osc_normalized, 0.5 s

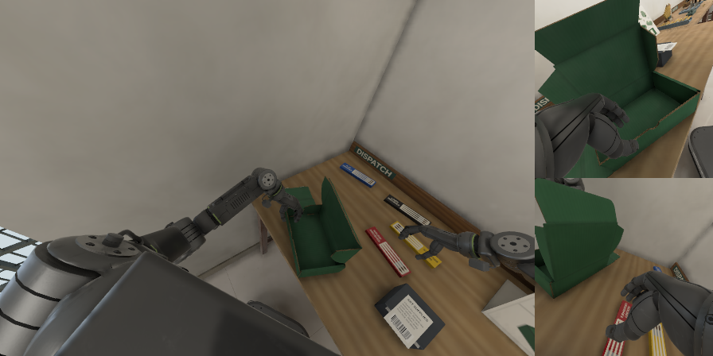R 483 -299 170, -23 25 -94, 75 66 0, 50, tips 13 8 105, 18 71 105, 3 71 105, -10 71 102, -23 73 92. L 449 79 119, -28 -12 -95, -42 91 1, 30, tips 13 -18 105, 18 -61 106, 4 -61 105, -11 -61 103, -23 -63 92. Base. Head 24 49. Camera 126 29 730, 59 26 -76, 40 -92 0

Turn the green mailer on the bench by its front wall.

[0.001, 0.000, 0.000, 0.000, 0.000, 0.000, -0.24, 0.000, 0.000, 0.000, 0.000, 0.000, 0.000, 0.000, 0.000, 0.000, 0.000, 0.000, 0.000, 0.000, 0.000, 0.000, 0.015, -0.112, 0.000, -0.005, 0.003, -0.079, 0.25, 0.000, 0.000, 0.000, 0.000, 0.000, 0.000, 0.000, 0.000, 0.000, 0.000, 0.000, 0.000, 0.000, 0.000, 0.000, 0.008, -0.034, 0.086, 0.000, 0.000]
